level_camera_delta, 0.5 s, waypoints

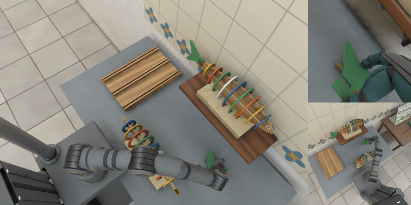R 266 1088 179, -14 99 -6, 67 14 73, 74, tips 12 -3 104, 18 81 105, 3 85 105. Base. Camera 1145, -1 90 43, 100 1 0

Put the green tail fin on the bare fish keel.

R440480470471508540485t500508501i500494501m500496500 B500500500
